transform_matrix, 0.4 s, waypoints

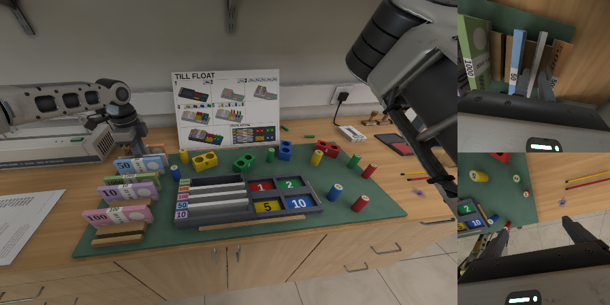R 381 -527 221, 0 0 -100, 0 -100 0, 110. L 576 225 74, 0 0 -100, 100 -1 0, 20. Base. Camera 124 -11 436, 76 -10 -65, -13 -99 0
right matrix: 1.000 0.000 0.000 0.381 0.000 -1.000 0.000 -0.527 0.000 0.000 -1.000 0.221; gripper: 0.110
left matrix: 0.012 1.000 0.000 0.576 1.000 -0.012 0.002 0.225 0.002 0.000 -1.000 0.074; gripper: 0.020
base: 0.000 0.000 0.000

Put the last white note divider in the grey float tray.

left matrix: 0.012 1.000 0.001 0.576 1.000 -0.012 0.001 0.224 0.001 0.001 -1.000 0.065
